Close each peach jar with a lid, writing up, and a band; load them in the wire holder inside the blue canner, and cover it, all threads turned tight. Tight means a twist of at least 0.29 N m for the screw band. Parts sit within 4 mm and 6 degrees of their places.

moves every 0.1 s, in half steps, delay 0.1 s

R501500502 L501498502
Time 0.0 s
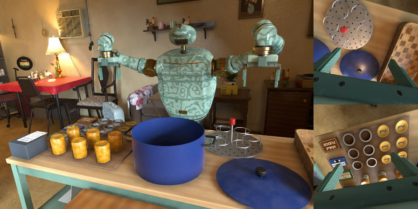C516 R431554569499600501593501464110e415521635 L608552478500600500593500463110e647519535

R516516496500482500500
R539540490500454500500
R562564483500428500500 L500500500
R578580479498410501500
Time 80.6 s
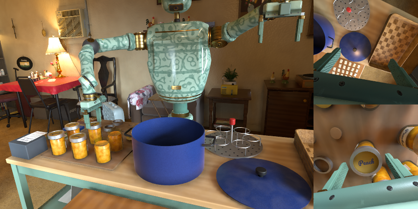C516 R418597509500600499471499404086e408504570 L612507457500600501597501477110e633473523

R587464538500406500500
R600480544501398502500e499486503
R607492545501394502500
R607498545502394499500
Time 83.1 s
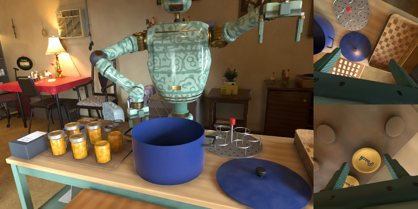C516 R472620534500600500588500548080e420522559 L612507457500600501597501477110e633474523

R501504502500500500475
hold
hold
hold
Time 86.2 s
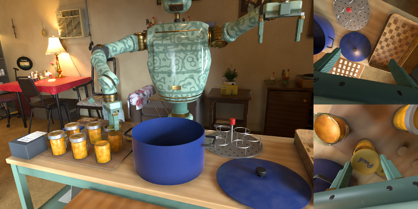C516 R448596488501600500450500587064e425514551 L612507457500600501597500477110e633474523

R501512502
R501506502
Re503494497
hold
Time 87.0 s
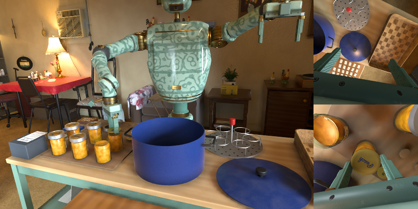C516 R447599488500600500450500587079e427515551 L612507457500600501597501477110e633473523

hold
R499496503
R499478509500498500500
R498462522500494500506
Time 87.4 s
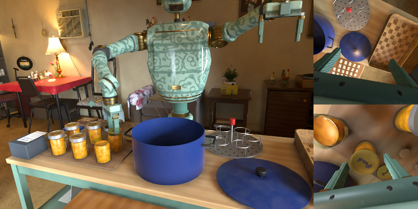C516 R447599488500600500450500587080e426515551 L612507457500600501597501477110e633473523

R492464559500486500500
R483478596500480500500
R480490617500476500500
R480496623500474500500e435482584
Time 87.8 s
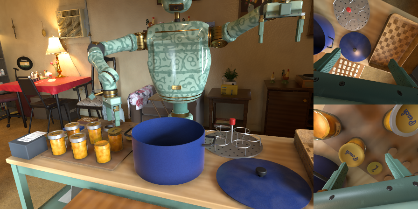C516 R445592499500600499443500582086e416509560 L612508457499600501597501477110e633473523

R481500625502474499500
R481504627502474499500
R479508625503476501500
R479512627503476501500
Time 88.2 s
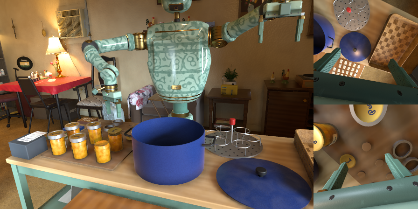C516 R441592525500600499428501570086e403507579 L612507457499600501597501477110e633473523

R481518625503474501500
R481522625500474500500
R480532623500474500500
R480540618503476501500
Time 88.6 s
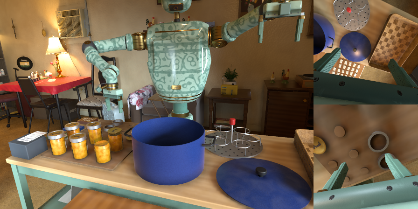C516 R437596551500600499417500556086e397508602 L612507457499600501597501477110e633473523

R485552596503478501500
R488558571503480501500
R493552543500486500500
R496536518500492500500
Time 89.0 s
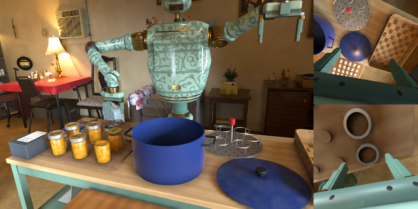C516 R434606572500600500409500541086e397509617 L612507457500600501597501477110e633473523

R500520504500496500500
R500506500
hold
hold
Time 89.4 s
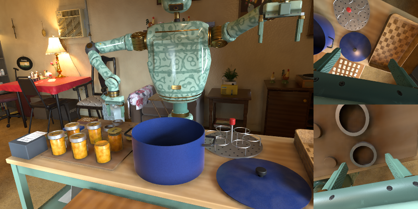C516 R434612574500600500407500537086e397510616 L612507457500600501597501477110e633473523

R506520498
R511542494
R509546495
R503536497
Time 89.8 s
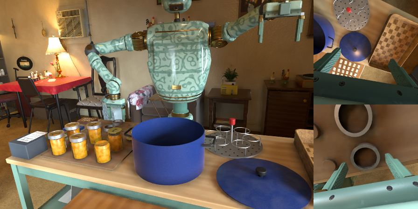C516 R435617573500600500407500537086e397512612 L612507457500600500597500477110e633473523

R500524500
R501516502
R501508502
R500504500500500500472
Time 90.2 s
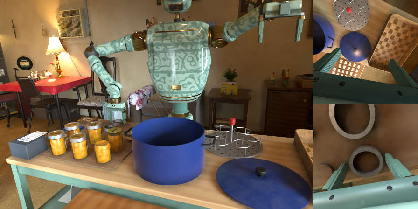C516 R435622573500600500407500538086e398516608 L612507457500600500597501477110e633473523

R500500500
hold
hold
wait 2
R500474500500498500500
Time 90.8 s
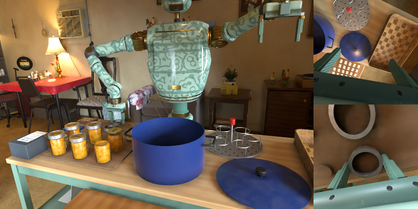C516 R435622573500600500407500538071e398516608 L612507457500600501597501477110e633473523

R500448494500494500500
R505424468500486500500
R512414436500478500500
R515422404502474499500
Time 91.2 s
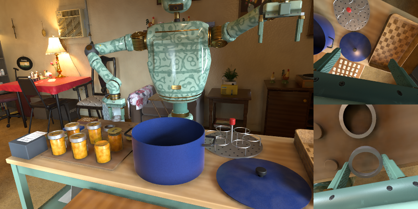C516 R435613570500600499406500533071e397512611 L612507457500600500597500477110e633473523

R519440386502472499500
R522456376500472500500
R521464375500472500500e520492394
R521472375499472498500e529494395
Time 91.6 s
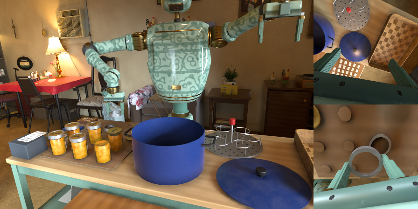C516 R439600548500600500401500513071e398510597 L612507457500600501597500477110e633473523

R520476371497472499500e537496399
R521482373498472501500e544500402
R521484375498472501500e553502403
R522488372498472501500
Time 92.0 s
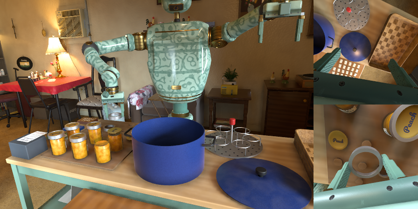C516 R443595521500600501400500492071e406509575 L612507457500600500597500477110e633473523

R518490378498474501500
R516492394497476499500
R513496414497480499500
R509502443498488501500
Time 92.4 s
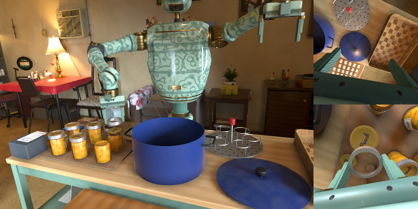C516 R447592495500600501404500473071e419512557 L612507457500600500597500477110e633473523

R502508471499494503500
R498510490
R497512499
hold
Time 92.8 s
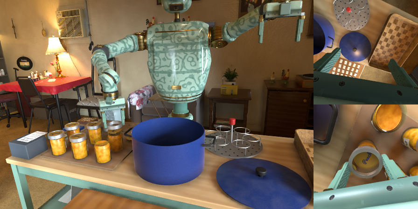C516 R449593487500600500406500467071e426514551 L612507457500600501597501477110e633473523

R501504502
hold
hold
R497502499507500502500
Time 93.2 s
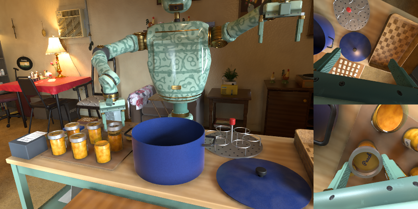C516 R449594487500600500406500467071e426515551 L612507457500600501597501477110e633473523

R497504499514500503500
R500506500517500506500
R499506503513500506500
R499506503508500504500
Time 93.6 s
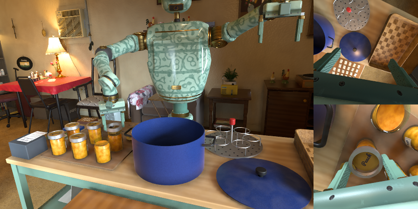C516 R448595486497600508406500467071e431516548 L612507457500600501597500477110e633473523

R498506505
R500508504
R500506504
R500506504495500498500
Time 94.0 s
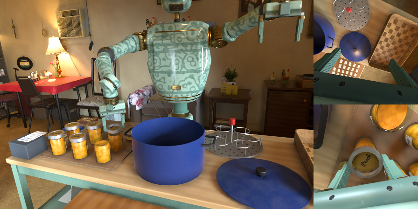C516 R448597487496599512406500467071e434517547 L612507457500600501597500477110e633473523

R499506503488500496500
R498506501483500496500
R498504501483500494500
R500502500
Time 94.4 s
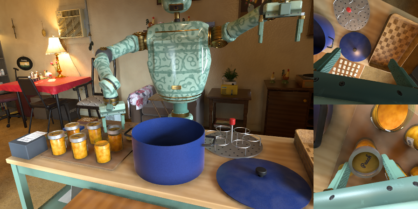C516 R448599487498600504406499467071e429518550 L612507457500600501597501477110e633473523

hold
hold
hold
R500504500e503496497
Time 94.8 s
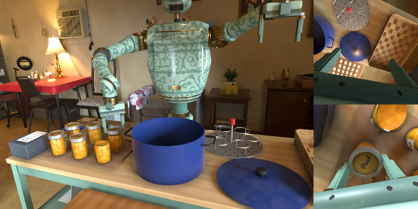C516 R448599487500600500406500467071e427518551 L612507457500600501597501477110e633473523

R500510500500504500500
R501510502500526500500
R501510502500554500500
R498510501501584497500
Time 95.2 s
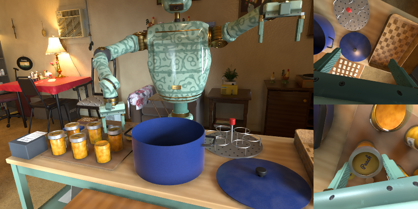C516 R448599487500600499403499474071e427517551 L612507457500600500597501477110e633473523

R498510501501606497500e504492494
R499510503501616497500e505488492
R499510503502620499500e506490493
R501510502502620499500e505492496
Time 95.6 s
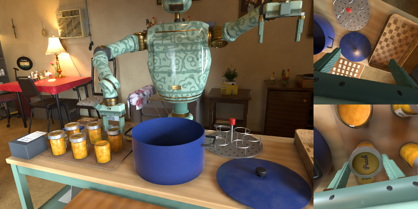C516 R448599487500600500410500543071e428515550 L612507457500600500597501477110e633473523

R501510502499618498500e504492494
R499510503499618498500e503490497
R499510503499618498500e506490493
R501510502499618498500e506490493
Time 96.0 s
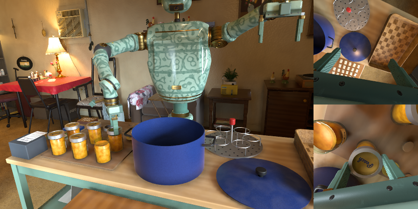C516 R448600487500600500475500597071e429512548 L612507457500600500597501477110e633473523

R501510502499620498500e506490493
R501510502499618498500
R499510503500618500500
R499510503500620500500e502502499
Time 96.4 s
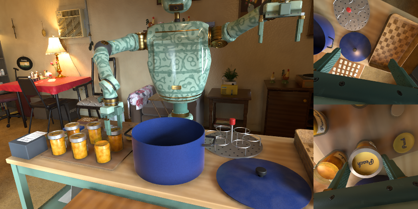C516 R448600487500600500557500582071e430509547 L612507457500600501597501477110e633473523

R499510503500618500500e499510503
R499510503500620500500e502504499
R499510503502618499500e501508502
R501510504502618499500
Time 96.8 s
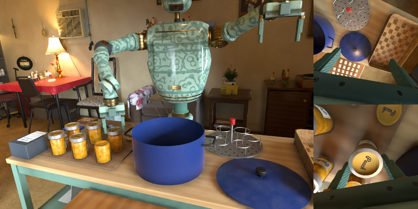C516 R448600487500600500600500509071e431509547 L612507457500600500597501477110e633473523

R501510504500618500500e499506503
R501510504502620499500
R501510504501620497500e500508500
R501510504501618497500e500504500
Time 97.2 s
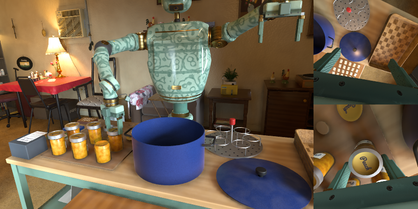C516 R448600487500600500572500430071e431509547 L612507457500600500597501477110e633473523

R501508504501614497500e499508503
R501506504502596499500
R501502504500574500500
R501502504499542498500
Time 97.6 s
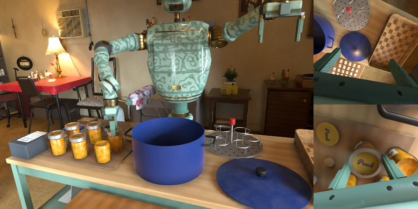C516 R448601487500600500500500400071e431509547 L612507457500600500597501477110e633473523

hold
hold
R502502499500500500515
hold
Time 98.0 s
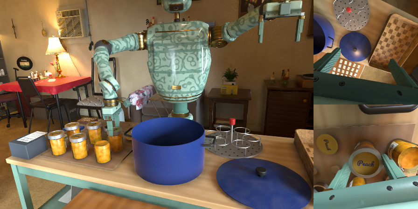C516 R448601487500600500482500402071e431508547 L612507457500600501597501477110e633473523

hold
hold
R499494503500498500500
R501472504500488500500
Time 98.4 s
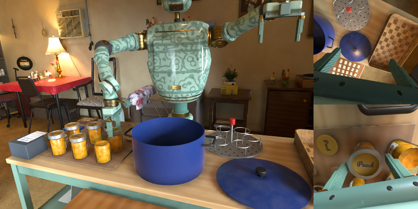C516 R448601487500600500482500402086e431509547 L612507457500600501597501477110e633473523

R504448505500474500494
R511440517500444500500
R518446530500416500500
R525450538500402500500
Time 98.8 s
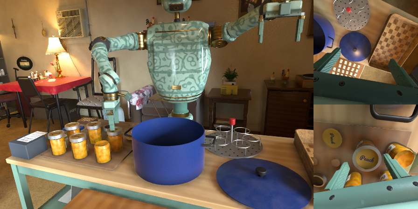C516 R449592489500600500504500400080e427503549 L612507457500600501597501477110e633473523

R527452539500398500500
R526456541500398500500e473478525
R527456543500398500500e478478521
R530458544501398502500
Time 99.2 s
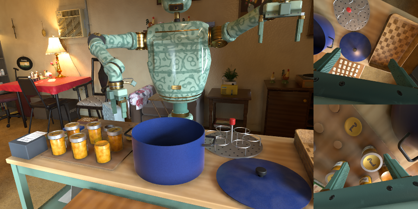C516 R454582497500600499570499429080e421498554 L612507457500600501597501477110e633473523

R530458544501398502500
R530460544502400499500
R527460543502402499500
R526464540500410500500
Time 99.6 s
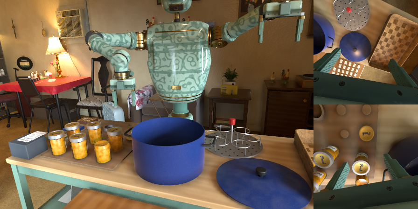C516 R460574506500600499600500495080e416495559 L612507457500600501597501477110e633473523

R521470533500426500500
R515480524501446502500
R510488515501466502500
R505494509502484499500
